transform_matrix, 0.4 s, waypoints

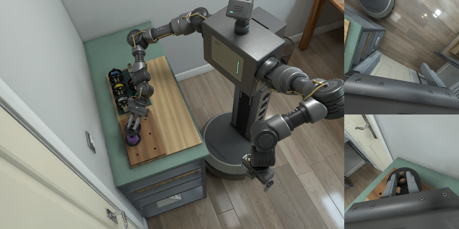R 658 -156 165, 79 37 -49, 42 -91 0, 26. L 438 490 365, 0 0 -100, 0 100 0, 110. Base. Camera 834 691 1500, -24 -48 -84, -79 60 -12
right matrix: 0.442 0.421 0.792 0.658 0.202 -0.907 0.369 -0.156 0.874 -0.003 -0.486 0.165; gripper: 0.026
left matrix: -1.000 0.000 0.000 0.438 0.000 1.000 0.000 0.490 0.000 0.000 -1.000 0.365; gripper: 0.110
base: 0.000 0.000 0.000

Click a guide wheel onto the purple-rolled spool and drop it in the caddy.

right matrix: 0.459 0.352 0.816 0.682 0.168 -0.936 0.309 -0.164 0.873 -0.005 -0.488 0.155; gripper: 0.014
